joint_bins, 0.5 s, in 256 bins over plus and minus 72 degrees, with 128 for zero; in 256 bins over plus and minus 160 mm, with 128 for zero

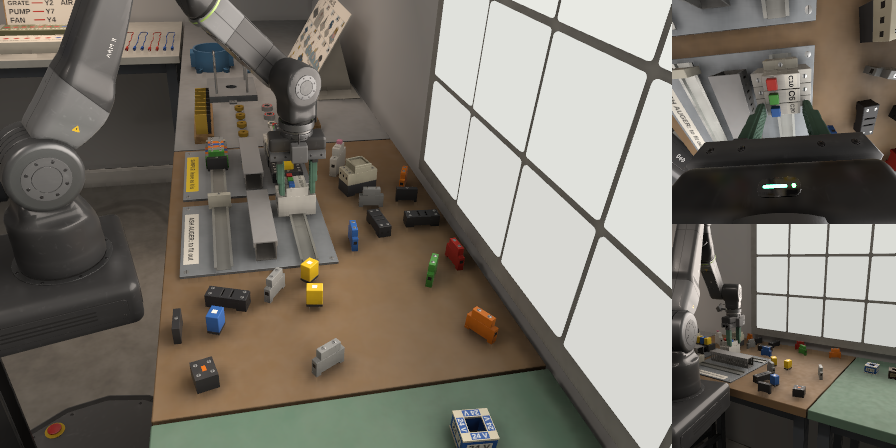R joints -11 39 96 0 45 115, 517 23 926, 0 0 -100, 97 -24 0, 52. Torso joints 493. Base. Camera 135 -936 1494, 37 76 -54, 90 -43 3

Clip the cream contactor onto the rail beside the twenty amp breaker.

126 130 105 128 149 121 121 128 128 128 128
